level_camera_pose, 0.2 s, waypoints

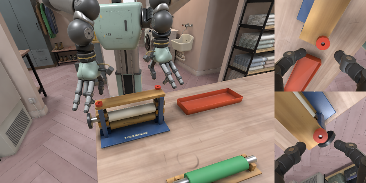R -177 299 478, 0 100 1, -31 1 -95, 46, tips 0 -33 145, 23 99 132, 0 30 147, -23 99 132. L 85 293 589, -1 100 1, -62 -2 78, 46, tips 0 33 145, 23 -103 129, 0 -31 147, -23 -103 129. Base. Camera 544, -3 52 86, 100 5 0
R456575369500600501469501405046t500500500i500500500m500500500r500500500 L521573397499600501438498578046t500500500i500500500m500500500r500500500 B500500500

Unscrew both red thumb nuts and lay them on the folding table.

R456575369500600501468501405046i500504496r500504496 L521575397499600500448499585046i500500499m500500499r500500499
